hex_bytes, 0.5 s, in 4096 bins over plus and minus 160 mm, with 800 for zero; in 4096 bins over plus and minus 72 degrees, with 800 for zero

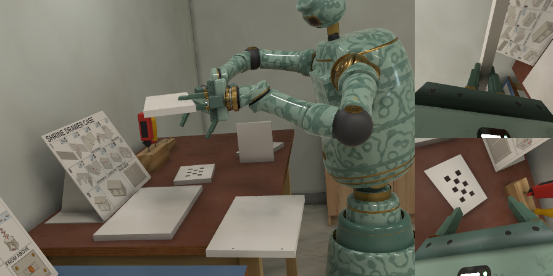R -83 341 1788, -52 84 -15, -81 -43 40, 100. L -86 181 1357, -99 -1 14, -1 100 -1, 17. Base. Camera 1297, -2 21 98, 99 11 0

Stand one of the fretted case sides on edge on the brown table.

95E668A868F0607CCA17C800800800800800800FFF800800800
